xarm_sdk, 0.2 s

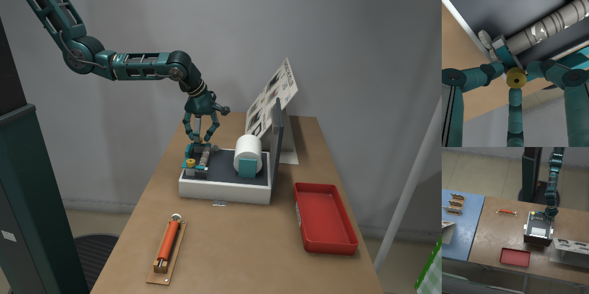R 195 -447 889, -4 4 -100, -67 74 6, 33, tips 0 -25 152, 22 13 152, -21 12 153. Base. Camera -606 -765 1353, 83 25 -50, 31 -95 2
arm.set_servo_cartesian([194.9, -447.0, 888.8, 176.6, -0.1, -137.8])
arm.set_gripper_position(192)
arm.move_thumb(0.0, -25.2, 152.3)
arm.move_index(21.7, 12.6, 152.1)
arm.move_middle(-21.3, 12.3, 152.8)
base.move(0.0, 0.0, 0.0)

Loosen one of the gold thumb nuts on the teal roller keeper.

arm.set_servo_cartesian([194.4, -446.3, 888.7, 176.6, -0.2, -137.5])
arm.set_gripper_position(184)
arm.move_thumb(0.0, -22.7, 152.3)
arm.move_index(19.9, 11.4, 152.1)
arm.move_middle(-18.8, 10.9, 152.2)
base.move(-0.1, 0.0, 0.0)
